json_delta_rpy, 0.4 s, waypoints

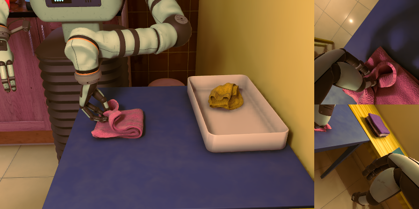R 456 -108 922, 1 0 -100, 94 34 1, 38, tips 12 14 105, 18 65 105, 3 65 105. L 478 138 832, 4 64 -77, 4 76 64, 0, tips 13 -33 105, 19 -44 106, 3 -42 103. Base. Camera 1234 259 1271, -88 2 -48, 2 100 -1

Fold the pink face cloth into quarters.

{"right": {"position": {"x": 0.2, "y": 0.4, "z": -0.3}, "thumb": {"thumb_x": 0.1, "thumb_y": -0.2, "thumb_z": 0.0}, "index": {"index_x": 0.0, "index_y": -0.4, "index_z": 0.7}, "middle": {"middle_x": 0.0, "middle_y": -0.4, "middle_z": 0.5}}, "left": {"position": {"x": -0.1, "y": 0.8, "z": 0.9}, "grip": 0.57, "thumb": {"thumb_x": -1.0, "thumb_y": 23.0, "thumb_z": -0.5}, "index": {"index_x": -1.2, "index_y": -24.0, "index_z": -0.9}, "middle": {"middle_x": 1.3, "middle_y": -26.0, "middle_z": 2.7}}, "base": {"forward": 0.2, "left": 0.0, "turn_left": 0.0}}
